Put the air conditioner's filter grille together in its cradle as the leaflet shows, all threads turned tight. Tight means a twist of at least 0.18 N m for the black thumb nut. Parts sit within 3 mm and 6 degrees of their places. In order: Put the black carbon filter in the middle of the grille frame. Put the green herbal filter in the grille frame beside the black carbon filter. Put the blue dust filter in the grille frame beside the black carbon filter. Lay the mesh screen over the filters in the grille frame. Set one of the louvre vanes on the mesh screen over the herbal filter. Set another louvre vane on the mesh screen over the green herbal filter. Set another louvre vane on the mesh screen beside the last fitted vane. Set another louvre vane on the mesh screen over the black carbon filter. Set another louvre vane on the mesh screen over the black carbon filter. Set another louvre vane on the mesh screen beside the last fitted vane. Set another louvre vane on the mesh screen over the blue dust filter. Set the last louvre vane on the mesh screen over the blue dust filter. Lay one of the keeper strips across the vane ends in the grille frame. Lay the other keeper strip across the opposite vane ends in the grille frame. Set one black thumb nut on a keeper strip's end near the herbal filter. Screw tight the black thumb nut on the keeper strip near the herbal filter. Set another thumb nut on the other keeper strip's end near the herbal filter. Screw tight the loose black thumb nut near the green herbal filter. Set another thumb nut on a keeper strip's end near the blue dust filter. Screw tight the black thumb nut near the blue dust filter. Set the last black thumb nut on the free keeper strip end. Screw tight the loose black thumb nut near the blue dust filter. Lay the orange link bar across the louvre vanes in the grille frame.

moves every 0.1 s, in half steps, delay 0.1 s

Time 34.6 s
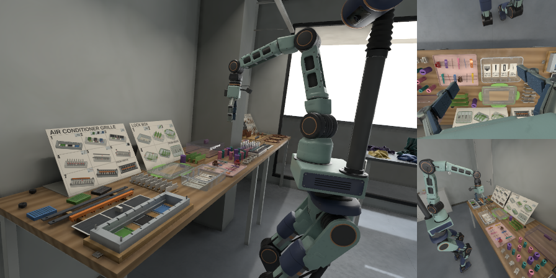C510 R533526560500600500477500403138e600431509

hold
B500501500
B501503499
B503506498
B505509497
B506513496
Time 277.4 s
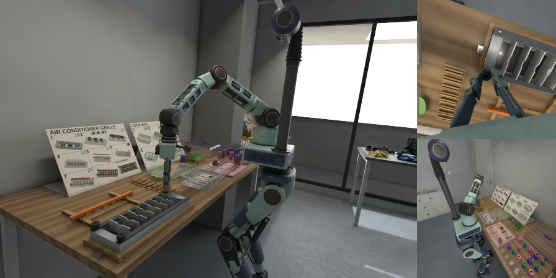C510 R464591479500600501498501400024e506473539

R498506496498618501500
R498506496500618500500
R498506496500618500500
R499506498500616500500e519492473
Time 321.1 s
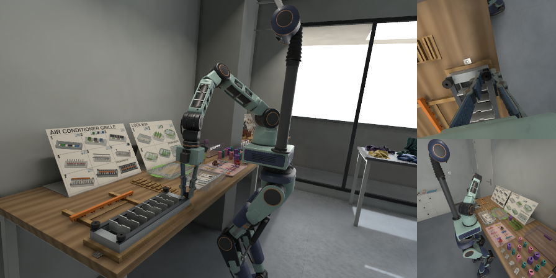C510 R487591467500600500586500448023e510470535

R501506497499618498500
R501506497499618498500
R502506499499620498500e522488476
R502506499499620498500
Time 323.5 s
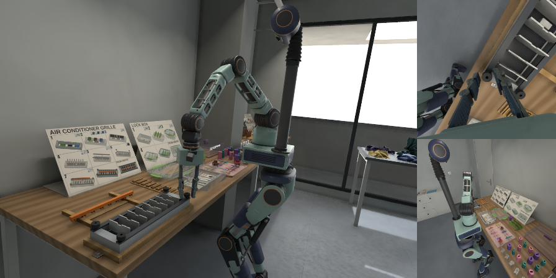C510 R487592467500600500410500457036e524462520

R500500500500386500500
R500500500500384500500
R500500500500382500500e468516533
R500500500500384500500
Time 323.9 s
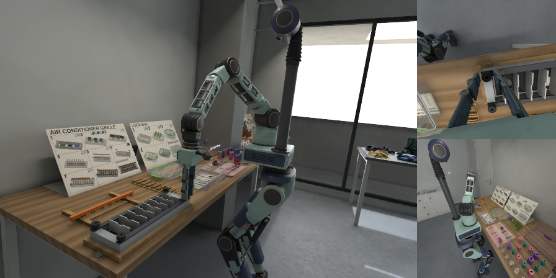C510 R487592467500600500476500403036e518465526

R500500500500384500500
R500500500500386500500
R498502501500384500500
R500500500500384500500e471524529
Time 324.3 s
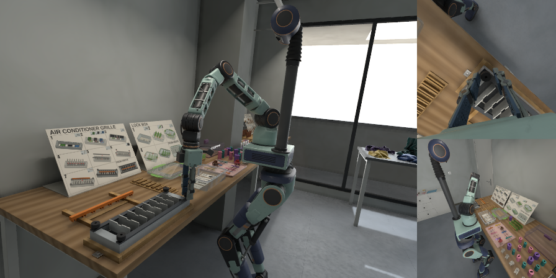C510 R487592467500600500559500419036e512468532

R500500500500384500500
R500500500501382502500
R500500500501384502500
R500502500500386500500e476528525
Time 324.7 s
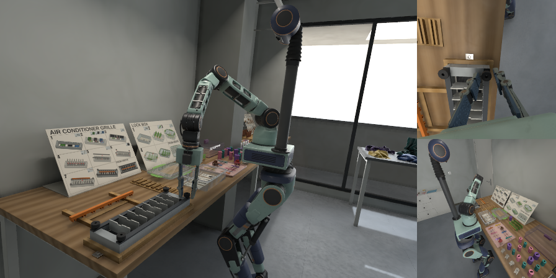C510 R487592467500600500600500495036e506473538

R500500500500384500500
R498500501500384500500
R500500500500382500500e481530521
R500500500500384500500
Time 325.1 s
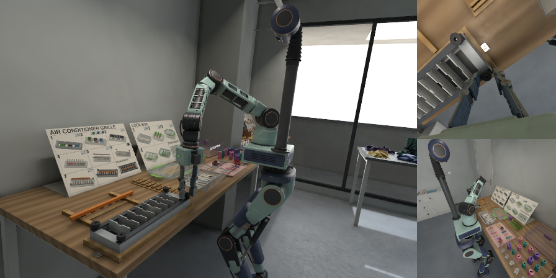C510 R487592467500600500568500573036e502479543

R501502502501384502500
R502500499501384502500e486528512
R500500500500386500500
R498502501500408500500
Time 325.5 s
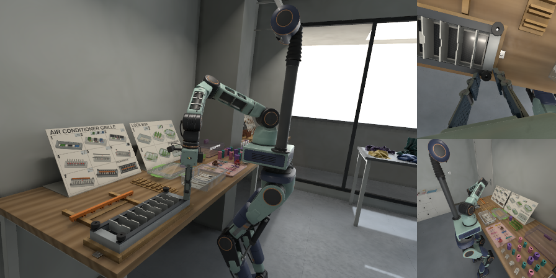C510 R487592467500600500487500599036e499485546

R500500500500436500464
R502500499500464500500
R500500500
hold
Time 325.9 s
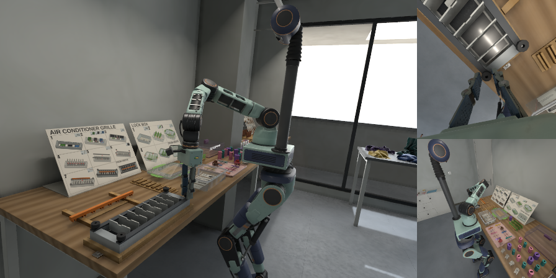C510 R487592467500600500439500580025e497488548

hold
hold
hold
hold
R500500500500524500500
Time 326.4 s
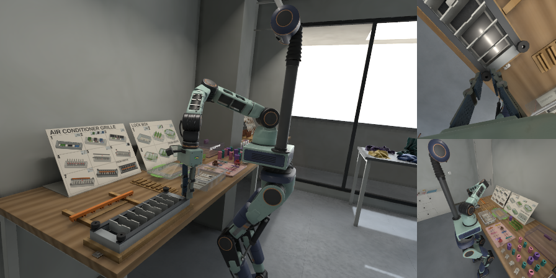C510 R487592467500600500439500579023e497488548

R500500500500552500500e503492497
R500500500500582500500
R500500500500604500500
R500500500500614500500e512476488
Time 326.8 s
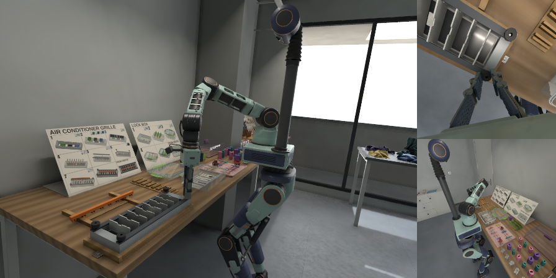C510 R487592467500600500482500598023e498486547

R500500500500616500500
R500500500500618500500
R500502500500618500500
R500502500499616498500e517476484
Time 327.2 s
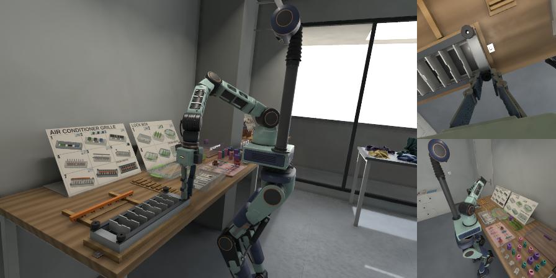C510 R487592467500600500564500577023e501480543

R502502499499616498500
R502502499500616500500e518476482
R502502499500618500500
R502502499500616500500
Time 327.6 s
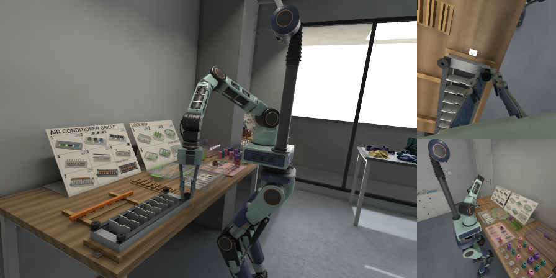C510 R487592467500600500600500500023e505475539

R502502499499616498500
R502502499499618498500
R502502499499616498500e522484476
R502502499502614499500
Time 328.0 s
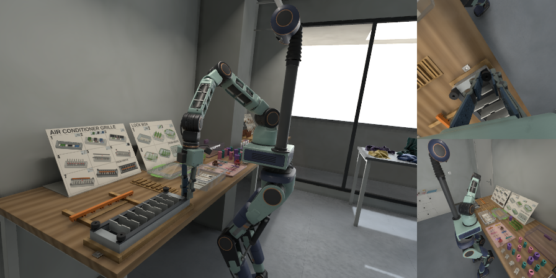C510 R487592467500600499563500422023e511469534

R502502499501616497500
R502502499499618498500
R502502499500616500500
R502502499500616500500e526488474
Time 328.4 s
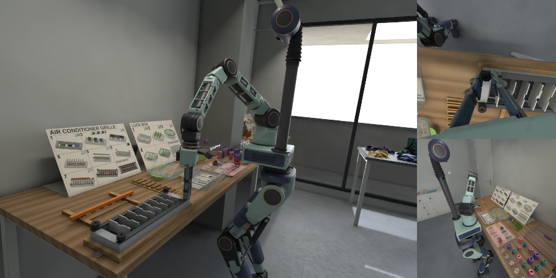C510 R487592467500600500481500402023e516466528

R502502499500618500500
R502502499500616500500
R502502499500614500500
R502502499499616498500
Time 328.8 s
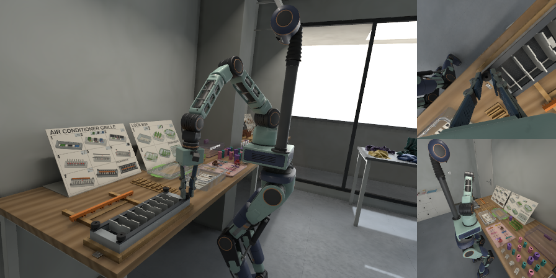C510 R487592467500600500412500452023e522463522

R502502499500612500500
R502502499500590500500e519498479
R502502499500566500513
R502502499500536500500
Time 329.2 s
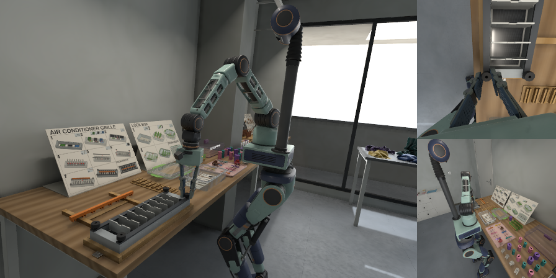C510 R487592467500600500403500525023e528462516

hold
hold
hold
hold
R500500500500476500500
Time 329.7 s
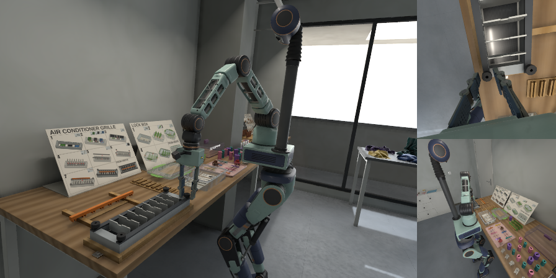C510 R487592467500600500406500535036e529462515

R500500500500448500500
R498500501500418500500
R500500500500396500500
R500500500500386500500
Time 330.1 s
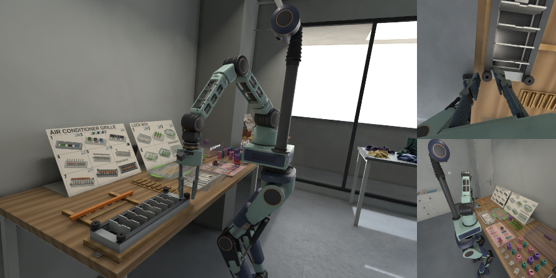C510 R487593467500600500400500499036e527462517

R500500500500384500500
R498500501501382502500
R500500500501382502500
R500500500500386500500
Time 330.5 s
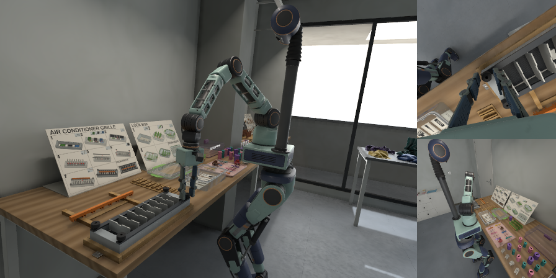C510 R487592467500600500437500422036e521463523

R498500501500384500500
R498500501500384500500
R502500499500384500500e467520531
R500500500500384500500
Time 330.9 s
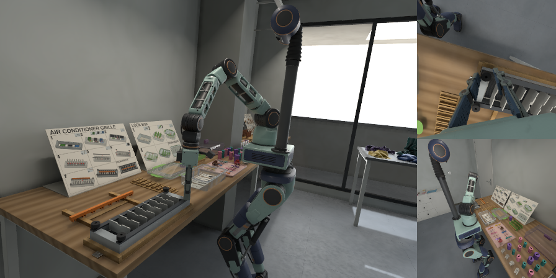C510 R487592467500600500519500402036e515466529

R499500503500384500500
R500500500501384502500
R502500499501386502500
R500500500500386500500e474528526
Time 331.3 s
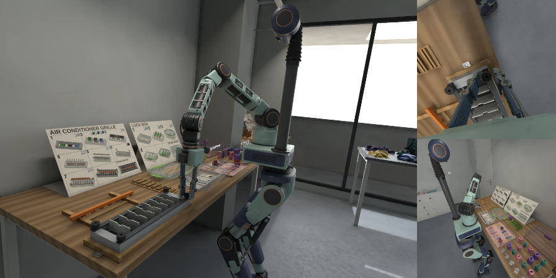C510 R487592467500600500588500453036e509470535

R498502501502384499500
R500500500501384502500
R502500499501384502500e479526522
R500500500500386500500
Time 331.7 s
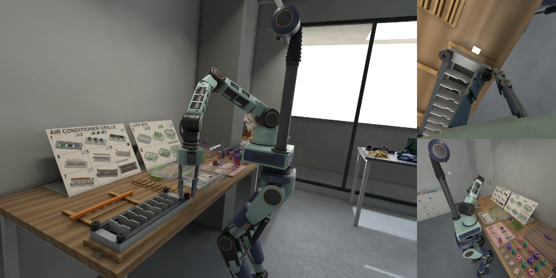C510 R487592467500600500592500538036e504476540

R498502501500386500500
R500500500500384500500
R500500500500384500500e483530516
R500500500501384502500
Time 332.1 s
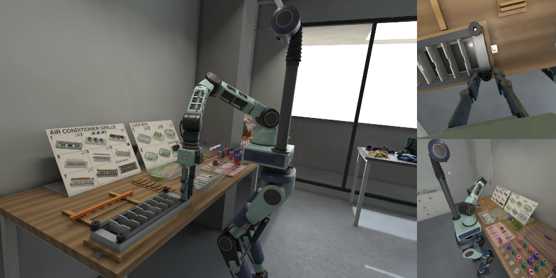C510 R487592467500600500531500595036e500482544

R500502500501386502500
R500500500500408500500e489522511
R498500501500434500464
R501500502500466500500
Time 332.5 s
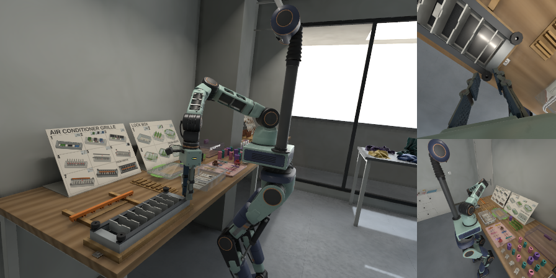C510 R487592467500600500452500588036e498487547

R502500499500488500500
R500500500
hold
hold
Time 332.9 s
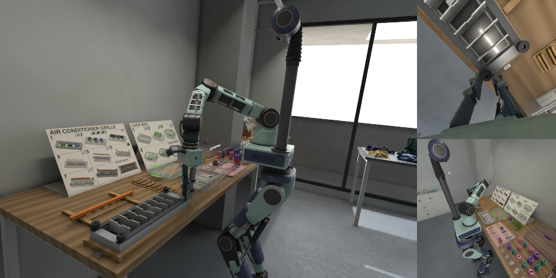C510 R487592467500600500439500579024e497488548

hold
hold
R500500500500524500500
R500500500500554500500e503492497
R500500500500584500500
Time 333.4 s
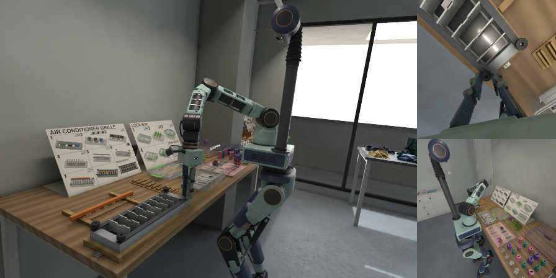C510 R487592467500600500449500586024e497488547

R500500500500604500500
R500500500500612500500
R500500500499618498500e514476488
R500500500499616498500
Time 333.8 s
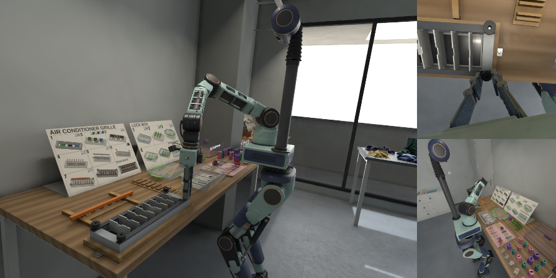C510 R487592467500600500525500597024e500483545

R500500500500616500500
R502500499500618500500e516474482
R502502499500618500500
R500502500500614500500
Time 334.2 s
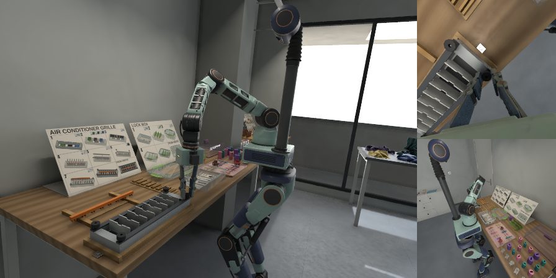C510 R487592467500600500591500542024e503477541

R500502500500616500500
R500502500500616500500
R502502499500616500500e521480478
R502502499499618498500
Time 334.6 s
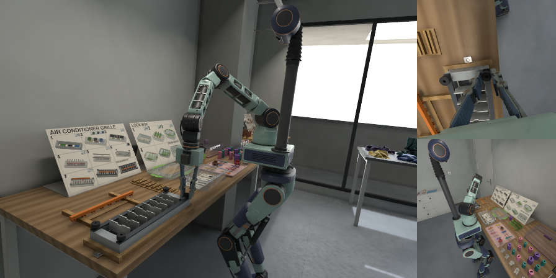C510 R487592467500600500590500457024e508471536

R502502499499616498500
R502502499500616500500
R502502499500616500500
R502502499499616498500
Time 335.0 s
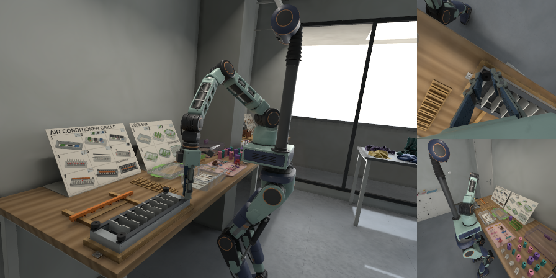C510 R487592467500600500524500403024e514467530

R502502499499616498500
R502502499500616500500e526490474
R502502499500616500500
R502502499500616500500
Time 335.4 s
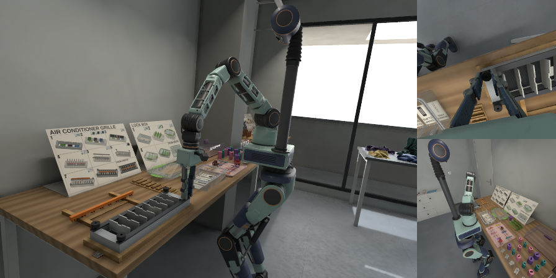C510 R487592468500600500441500420024e520464524

R502502499500616500500
R502502499500616500500
R501502497499612498500
R501502497499590498500
